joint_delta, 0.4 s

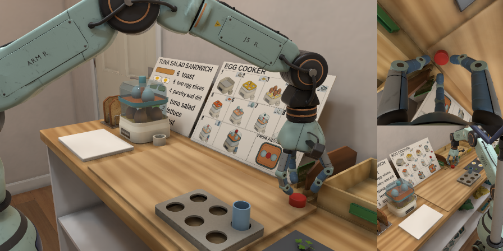R joints 31 46 64 5 60 -148, 549 -338 58, 7 -4 -100, -42 91 -6, 46, tips 0 -31 147, 27 16 147, -27 15 147. Torso joints 280. Base. Camera -43 -716 395, 58 76 -30, 80 -60 0

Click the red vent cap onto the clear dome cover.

R500516514501470498501t500500500i500500500m500500500
